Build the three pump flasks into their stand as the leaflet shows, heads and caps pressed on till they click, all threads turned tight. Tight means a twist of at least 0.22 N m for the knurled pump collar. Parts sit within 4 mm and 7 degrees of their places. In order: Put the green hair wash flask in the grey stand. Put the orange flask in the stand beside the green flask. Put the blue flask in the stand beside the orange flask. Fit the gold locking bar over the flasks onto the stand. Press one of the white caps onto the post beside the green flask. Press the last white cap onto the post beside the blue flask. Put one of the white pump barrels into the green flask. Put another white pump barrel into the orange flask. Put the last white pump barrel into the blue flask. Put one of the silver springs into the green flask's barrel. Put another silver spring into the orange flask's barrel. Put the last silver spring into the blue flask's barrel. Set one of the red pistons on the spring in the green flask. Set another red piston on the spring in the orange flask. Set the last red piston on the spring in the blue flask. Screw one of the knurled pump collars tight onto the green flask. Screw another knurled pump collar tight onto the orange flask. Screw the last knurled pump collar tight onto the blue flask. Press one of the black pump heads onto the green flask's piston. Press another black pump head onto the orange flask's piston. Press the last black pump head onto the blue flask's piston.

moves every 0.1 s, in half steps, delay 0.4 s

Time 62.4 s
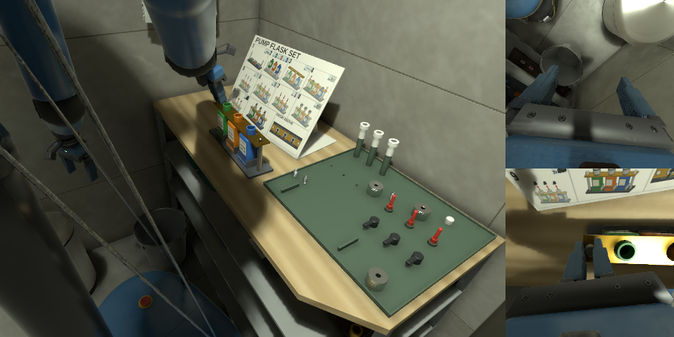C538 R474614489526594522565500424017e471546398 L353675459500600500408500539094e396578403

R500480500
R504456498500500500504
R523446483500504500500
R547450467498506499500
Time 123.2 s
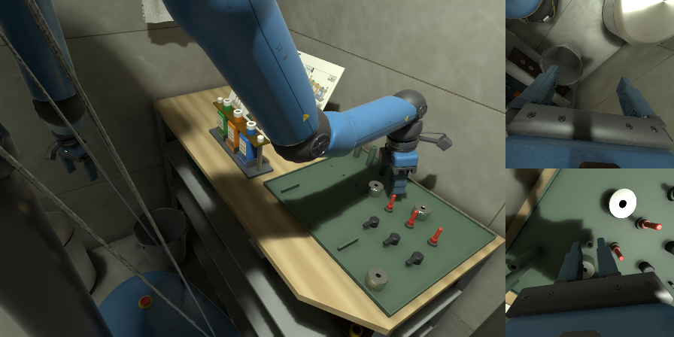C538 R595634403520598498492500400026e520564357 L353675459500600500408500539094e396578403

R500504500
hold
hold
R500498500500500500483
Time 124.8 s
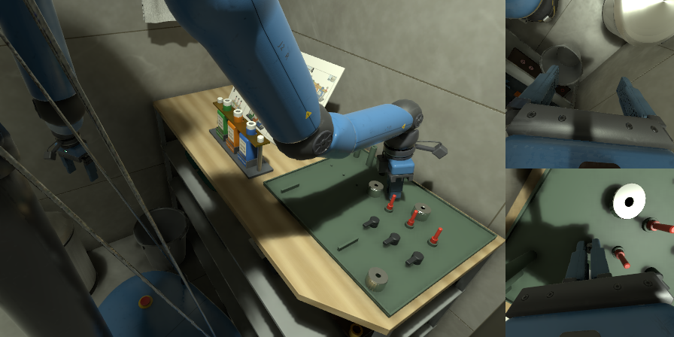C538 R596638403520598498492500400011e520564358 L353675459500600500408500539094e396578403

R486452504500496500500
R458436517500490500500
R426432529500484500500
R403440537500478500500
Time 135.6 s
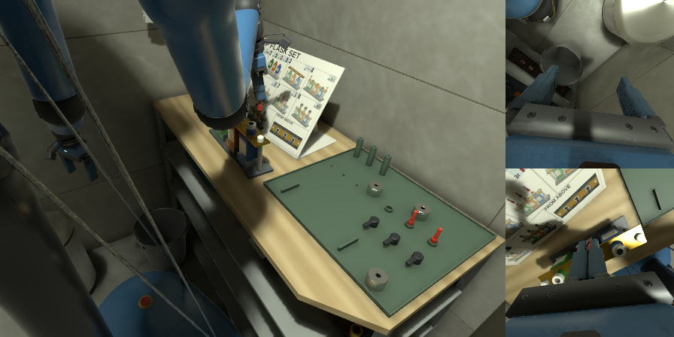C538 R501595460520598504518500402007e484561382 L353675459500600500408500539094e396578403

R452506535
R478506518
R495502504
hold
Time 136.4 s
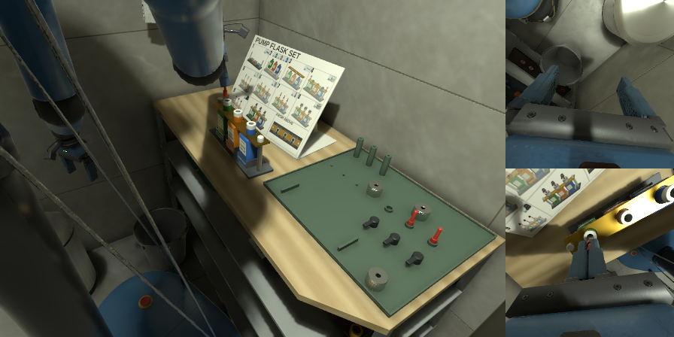C538 R479595476520598504518500402007e475549395 L353675459500600500408500539094e396578403

R510516503
R508516502
R503516499
R500516500
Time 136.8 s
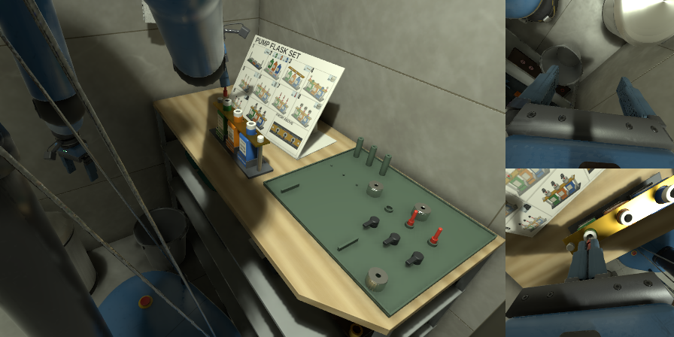C538 R480596477520598504518500402007e475549395 L353675459500600500408500539094e396578403

R500518500
R500522500
R500524500
R500514500
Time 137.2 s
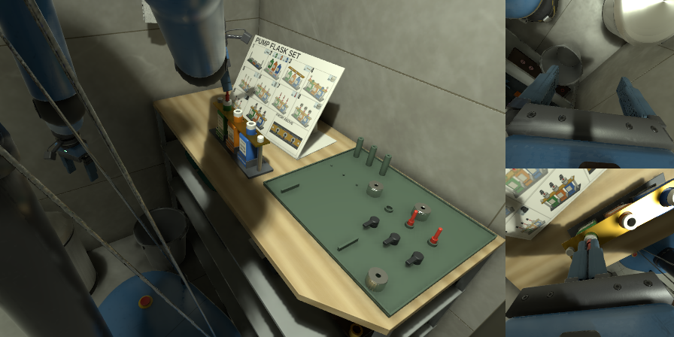C538 R481600477520598504518500402007e476549395 L353675459500600500408500539094e396578403

hold
hold
R500500500500500500511
hold
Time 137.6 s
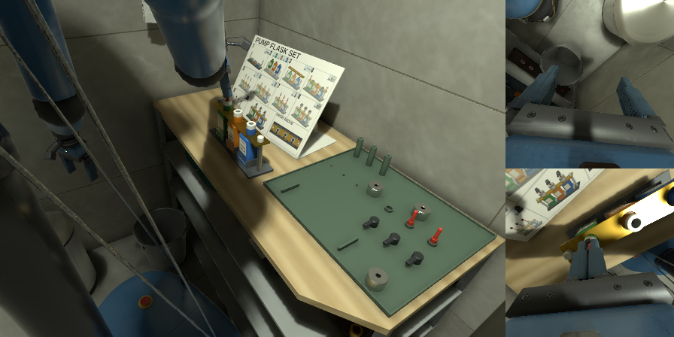C538 R481604477520598504518500402007e476550395 L353675459500600500408500539094e396578403

hold
hold
hold
hold
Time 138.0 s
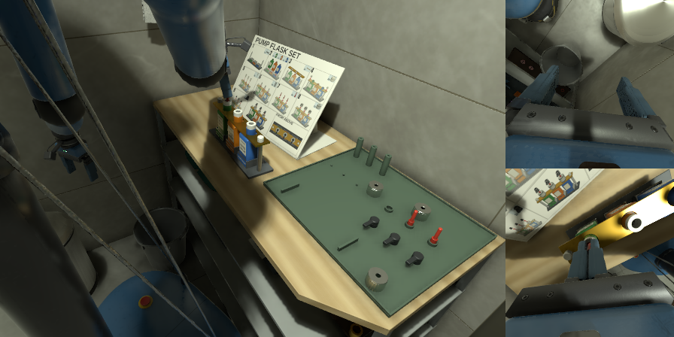C538 R481604477520598504518500402011e476550395 L353675459500600500408500539094e396578403

R500486500
R500464500
R509450492498502499506
R524450479499502497500
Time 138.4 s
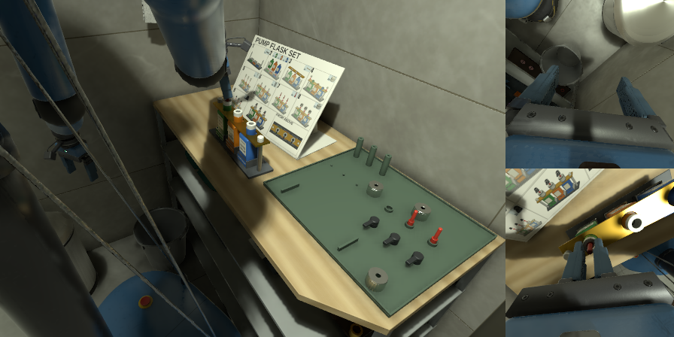C538 R481605477520598504518500402018e476550395 L353675459500600500408500539094e396578403

R546464459501502498500
R571484439501504498500
R587504428499506497500
R592516423499506497500
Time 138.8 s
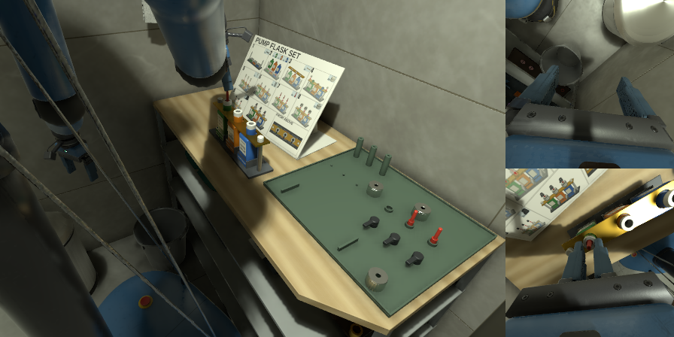C538 R483595475521598504517500401018e477551394 L353675459500600500408500539094e396578403

R592524423499506497500
R592528423498506495500
R591526425498506495500
R589526424499506497500
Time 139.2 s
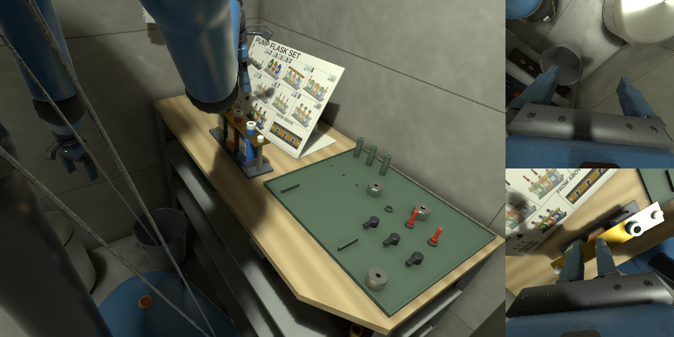C538 R501594460522597504514501401024e484561382 L353675459500600500408500539094e396578403

R589526424499506497500
R589526424500506496500
R589526424500506496500
R588526426498506495500
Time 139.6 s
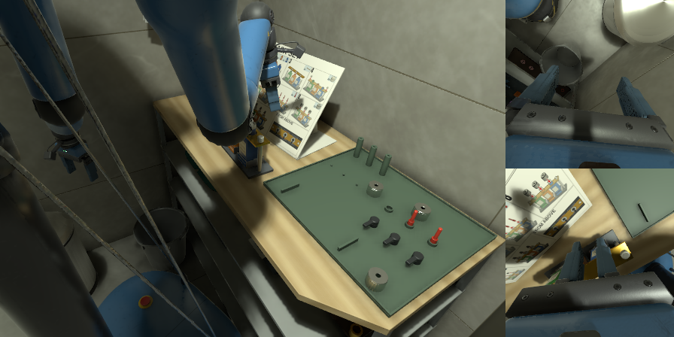C538 R521600444524597502509500400024e490569368 L353675459500600500408500539094e396578403

R590526427498506495500
R590526427500506496500
R588524426500506496500
R588524426500506496500
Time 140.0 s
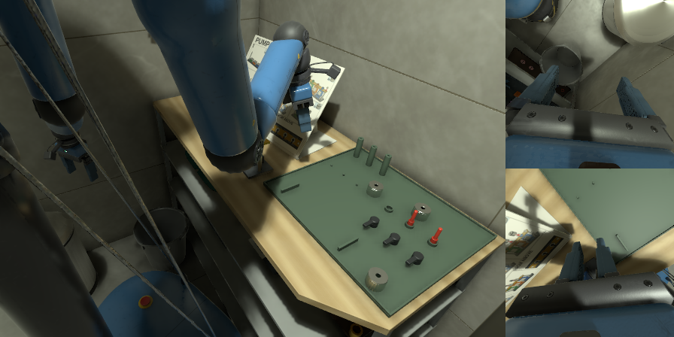C538 R541606427527596501505500400024e493573356 L353675459500600500408500539094e396578403

R589526424500506496500
R591526425498506495500
R590526427498506495500
R590524427500506496500
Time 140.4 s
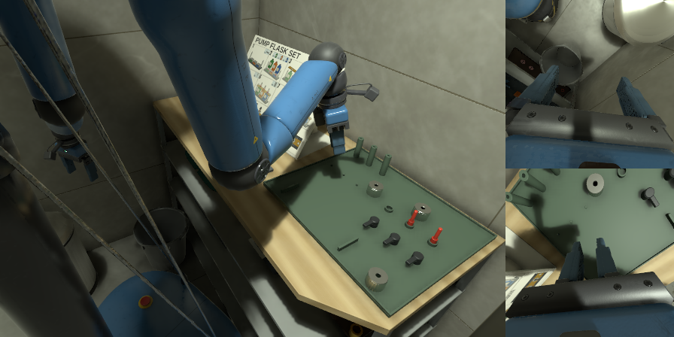C538 R561612410529596500500500400024e496575349 L353675459500600500408500539094e396578403

R588524426499506497500
R587522428499506497500
R574520439500504496500
R555514455500504496500
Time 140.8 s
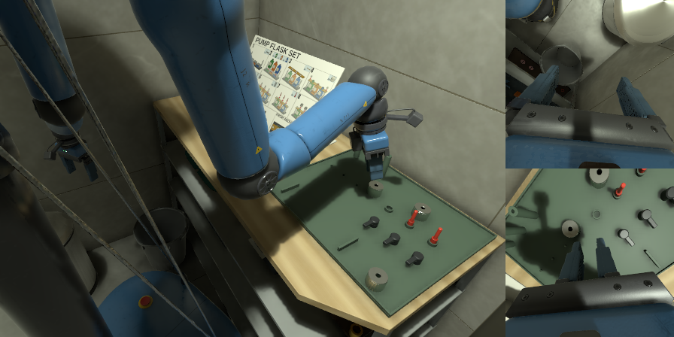C538 R581618394532595499495500400024e500574345 L353675459500600500408500539094e396578403

R534508473
R515502490
hold
hold
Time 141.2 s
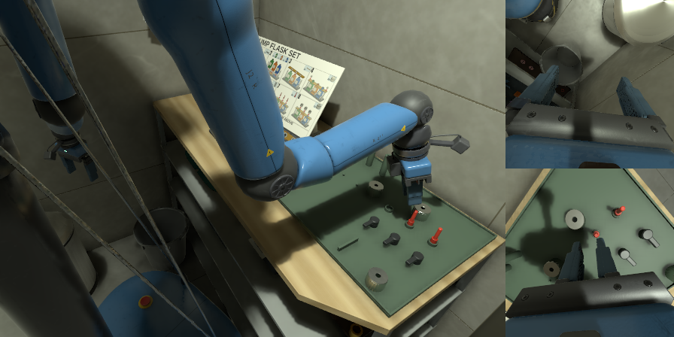C538 R597623380534594498492500400024e507573343 L353675459500600500408500539094e396578403

hold
hold
R500516500
R500532500
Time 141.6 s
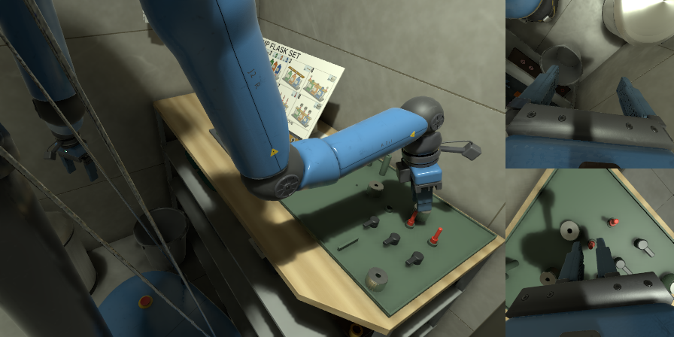C538 R599623379534594497492500400024e508573343 L353675459500600500408500539094e396578403

R500536500
R502532501
R500522500
R498510499
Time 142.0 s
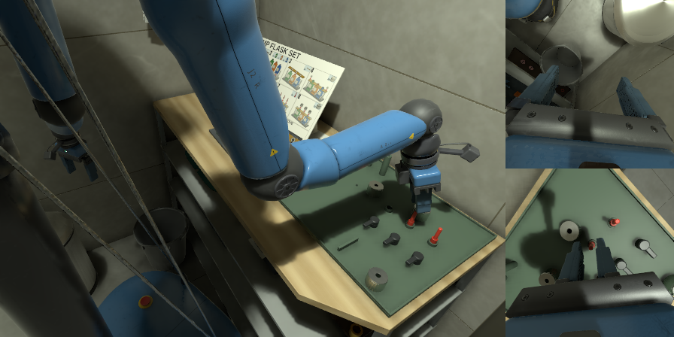C538 R599627379534594497491500400024e508573343 L353675459500600500408500539094e396578403

R500504500
hold
hold
R498500499500500500482
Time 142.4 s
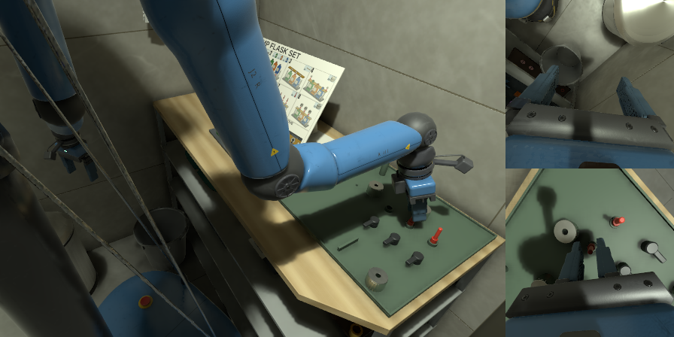C538 R599632379534594497491500400024e508573343 L353675459500600500408500539094e396578403

hold
hold
hold
hold
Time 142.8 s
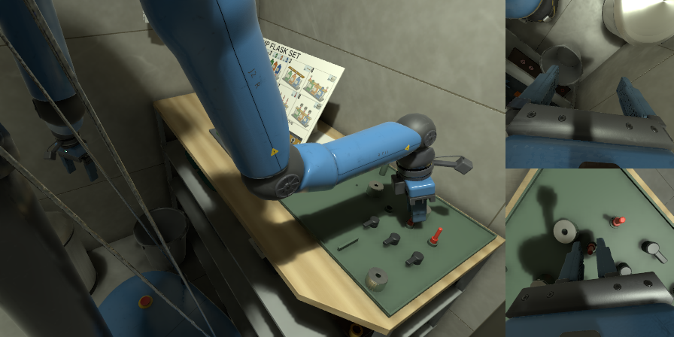C538 R599632379534594497491500400024e508573343 L353675459500600500408500539094e396578403

hold
R500500500500500500497
hold
hold
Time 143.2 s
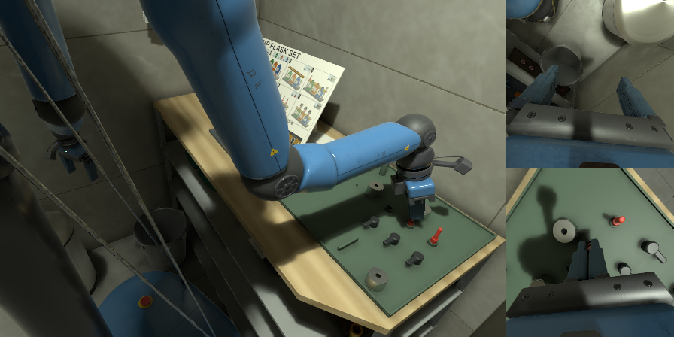C538 R599632379534594497491500400007e508573343 L353675459500600500408500539094e396578403

R499476502
R492450507
R468438523500496500500
R442436541498492499500
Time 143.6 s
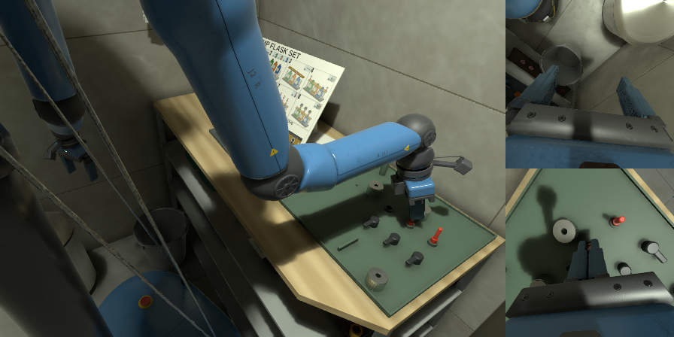C538 R599632379534594497491500400007e508573343 L353675459500600500408500539094e396578403

R423444555498488499500
R412454563499488502500
R407466567499488502500
R404472568500488500500
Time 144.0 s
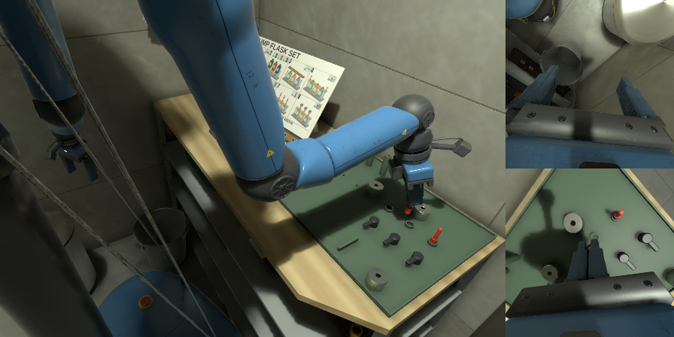C538 R592619384535594498495500400007e504574343 L353675459500600500408500539094e396578403

R404474568502486501500
R404474568501486503500
R403474569499488502500
R403474569500488500500
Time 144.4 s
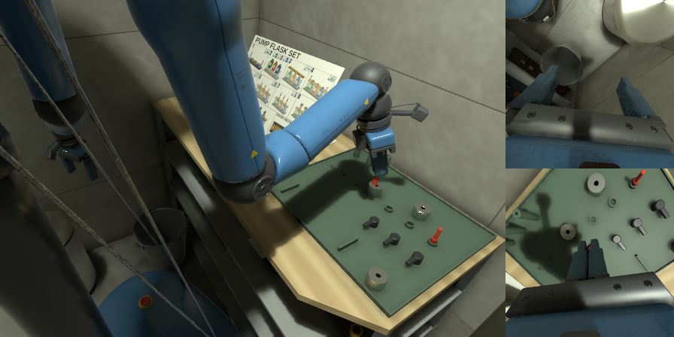C538 R572611398535594501504500400007e495576344 L353675459500600500408500539094e396578403

R405472570502486501500
R403474569501486503500
R403474569499486502500
R403474569500486500500
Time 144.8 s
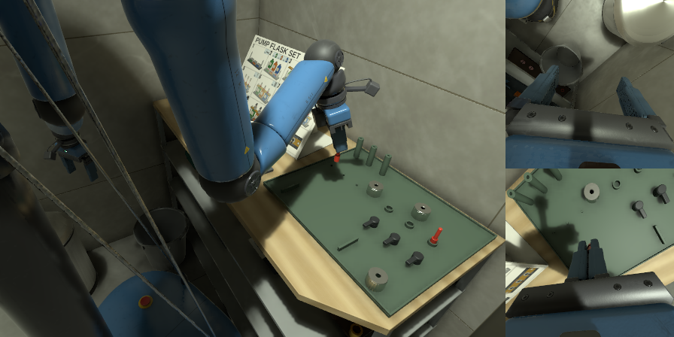C538 R550605413535594504514500401007e491576346 L353675459500600500408500539094e396578403

R405472570502488501500
R406474568501488503500
R418478559499488502500
R433484549500490500500
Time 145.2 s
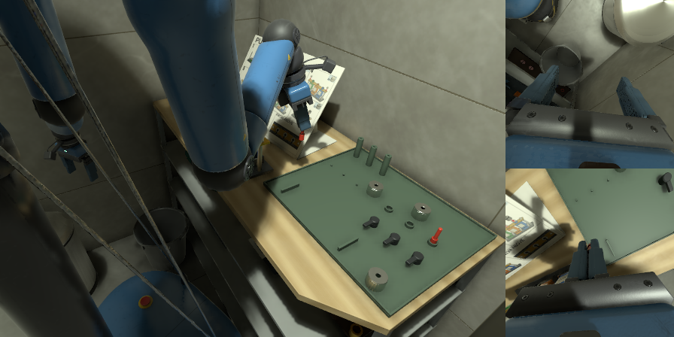C538 R529599428534594508524500403007e488575353 L353675459500600500408500539094e396578403

R438492545502492501500
R434498548501492503500
R424500553499490502500
R415498560500488500500
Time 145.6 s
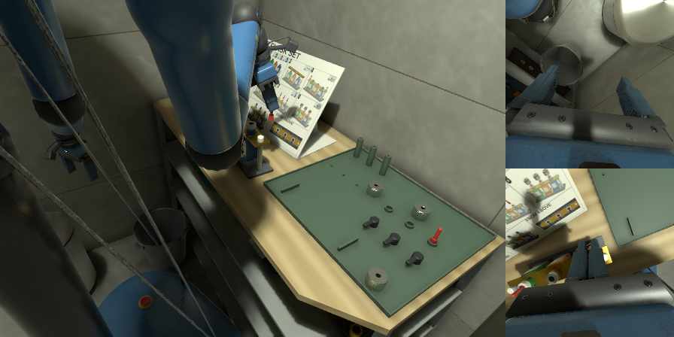C538 R511594441533594511532499405007e484572362 L353675459500600500408500539094e396578403

R427500551500490500500
R450502536502492501500
R474502517
hold
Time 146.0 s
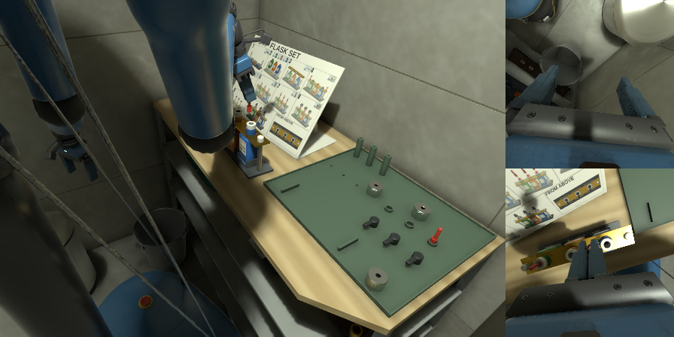C538 R494594453532594513539499408007e479568371 L353675459500600500408500539094e396578403

hold
hold
R511506504
R520512509
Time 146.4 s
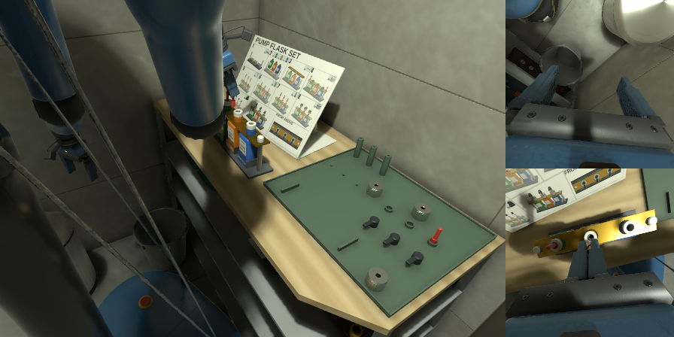C538 R487594458531594514542500409007e476566374 L353675459500600500408500539094e396578403

R518514508
R511516504
R503514502
R500512500
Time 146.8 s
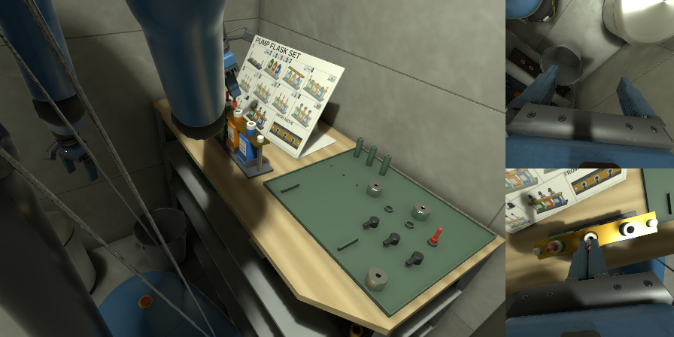C538 R489596459531594515543500410007e477566375 L353675459500600500408500539094e396578403

R500516500
R500520500
R501522498
R501520498
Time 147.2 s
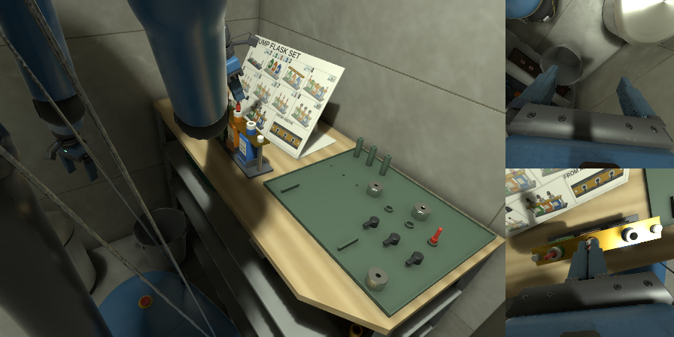C538 R491599459531594515543500409007e478566374 L353675459500600500408500539094e396578403

R500512500
hold
hold
R500500500500500500511
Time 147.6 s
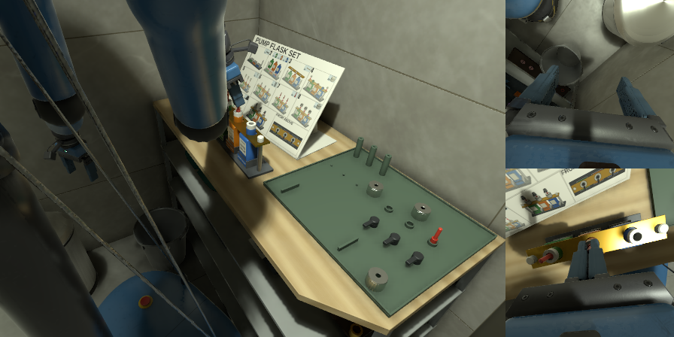C538 R491604459531594515543500409007e478567373 L353675459500600500408500539094e396578403

hold
hold
hold
hold
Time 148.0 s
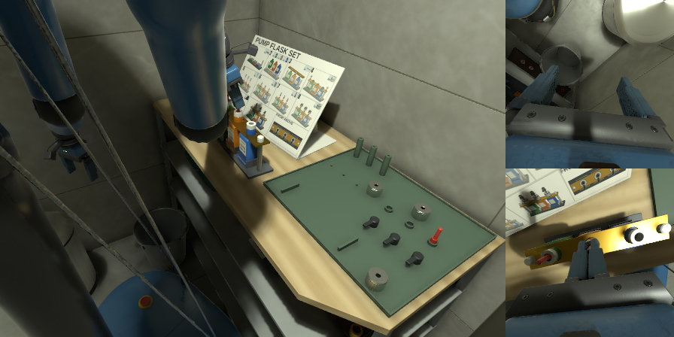C538 R491604459531594515543500409007e478567373 L353675459500600500408500539094e396578403

hold
R500494500
R501474498
R503452495500500500506
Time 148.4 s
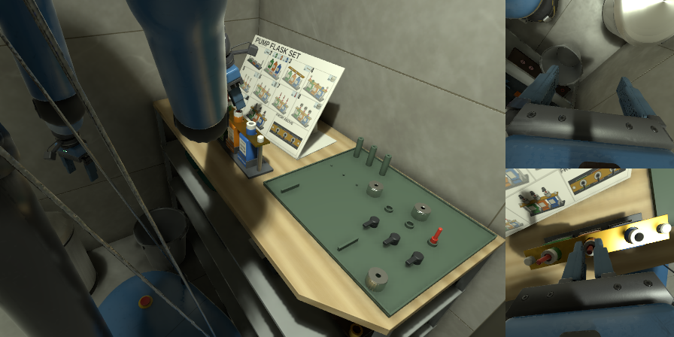C538 R491604459531594515542500409018e478567373 L353675459500600500408500539094e396578403

R519448483500502500500
R541456468500506500500
R568478444500510500500
R589500429500512500500
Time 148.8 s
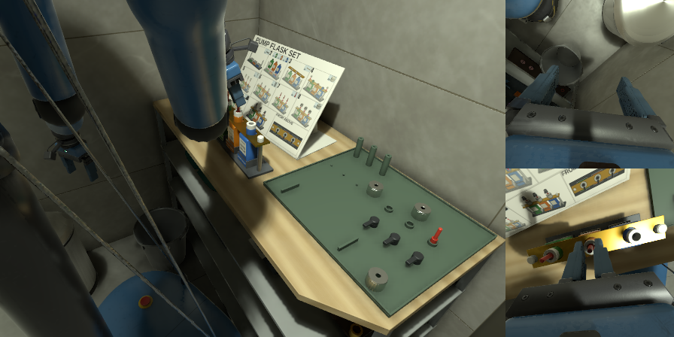C538 R491599459531594515543500410018e478566374 L353675459500600500408500539094e396578403

R597516422498512499500
R597524422498512499500
R595526423498512499500
R595528423501512498500
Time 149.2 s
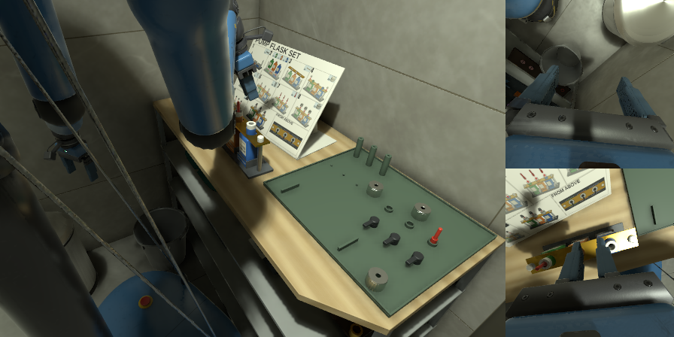C538 R505593448532594513537501407024e483570367 L353675459500600500408500539094e396578403

R595528423501514498500
R595528423498514499500
R596528424498512499500
R596528424500512500500
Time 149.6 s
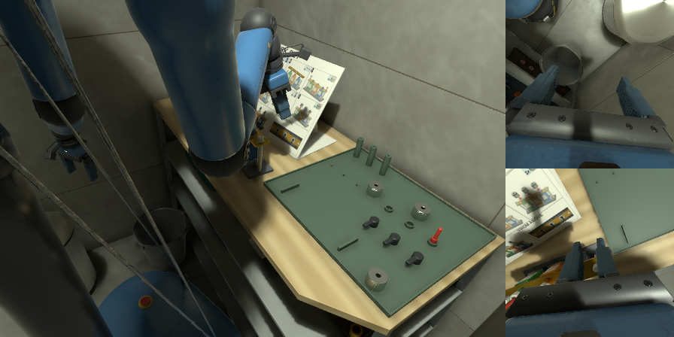C538 R527599431533594510528500404024e488574354 L353675459500600500408500539094e396578403

R595530423500512500500
R595530423499512497500
R595528423499514497500
R597528422498514499500
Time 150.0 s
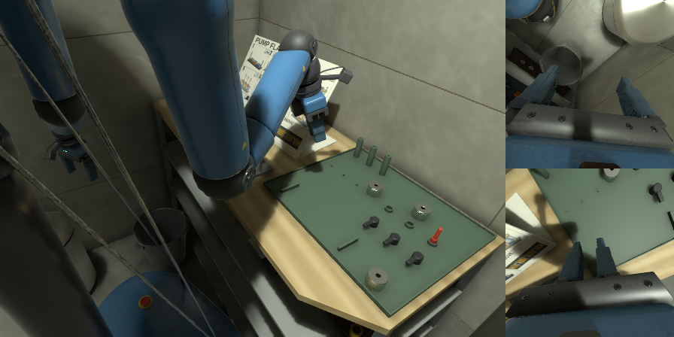C538 R548605413533594507518500402024e490576345 L353675459500600500408500539094e396578403

R598528425498512499500
R596528424499512497500
R596526424501512498500
R596526424501512498500
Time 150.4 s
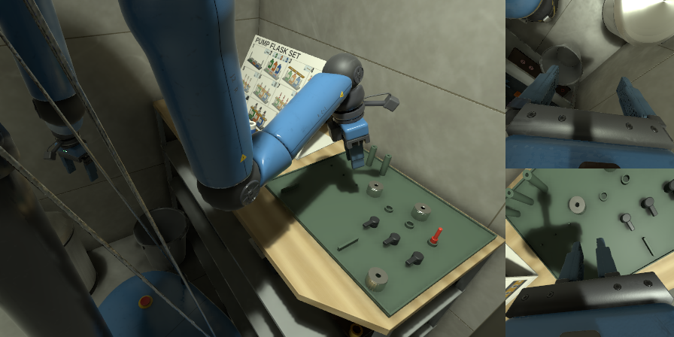C538 R569612396534594503508500400024e493576341 L353675459500600500408500539094e396578403

R594526424498512499500
R589526429498512499500
R574520443499510497500
R552514461501506498500
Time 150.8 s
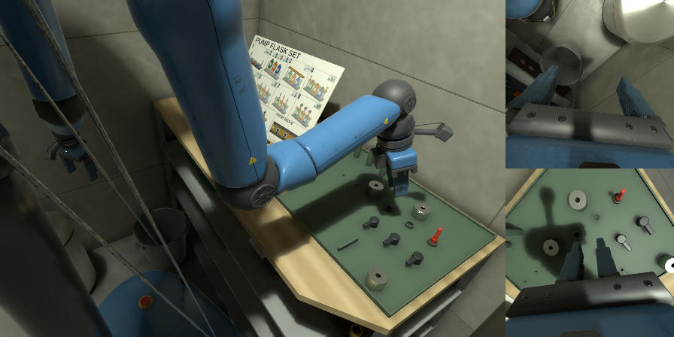C538 R590618379534594500499500400024e501575340 L353675459500600500408500539094e396578403

R527506481500504500500
R507500495
hold
hold
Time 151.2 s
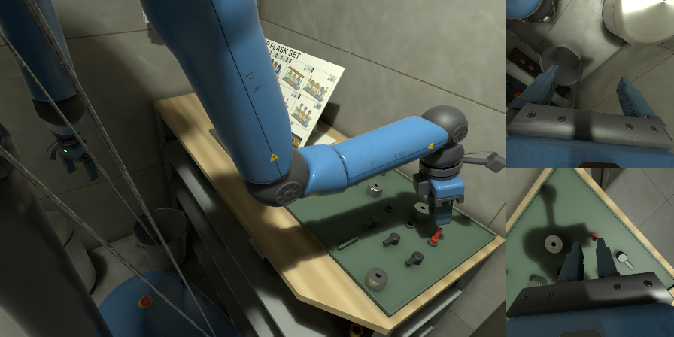C538 R606623366534594498492500400024e511572340 L353675459500600500408500539094e396578403

R500516500
R500532500
R500538500
R500534500
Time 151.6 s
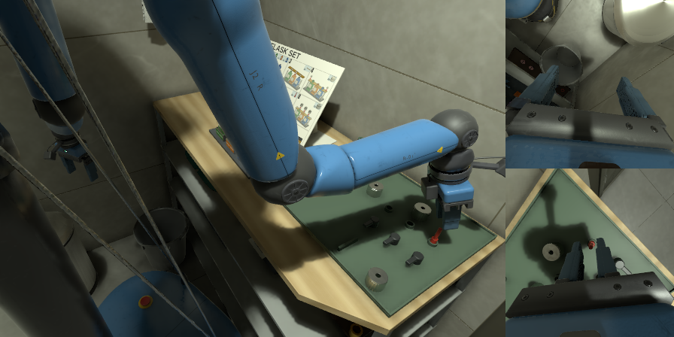C538 R607623365534594497491500400024e512572340 L353675459500600500408500539094e396578403

R500522500
R500508500
R500502500
hold
